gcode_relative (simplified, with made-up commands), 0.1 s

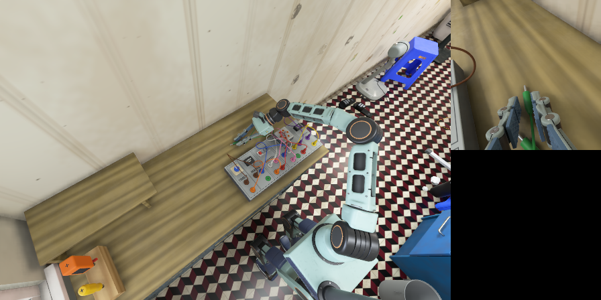R 631 -15 27, 20 73 -65, 97 -26 1, 19. Base. Camera 248 396 952, 36 -30 -88, -58 -81 4

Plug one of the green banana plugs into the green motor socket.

G91 G1 X0.6 Y1.4 Z-3.4
